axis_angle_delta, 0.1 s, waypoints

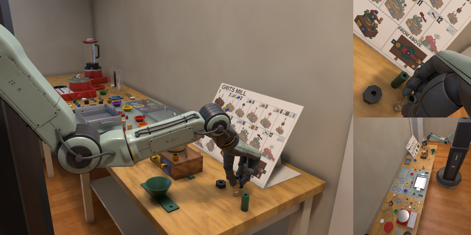R 229 642 838, 0 0 -100, -1 100 0, 10, tips 19 38 148, 31 67 150, 8 66 149, -13 48 75. Base. Camera 815 49 1327, -80 50 -33, 53 85 0

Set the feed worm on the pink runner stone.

position: 0.0 0.0 0.0; rotation: -0.50 0.29 -0.81 0.6; gripper: 0.0; thumb: 0.2 0.9 -0.2; index: -0.1 -0.6 -0.2; middle: 0.0 -0.3 -0.1; ring: 0.0 0.1 -0.4
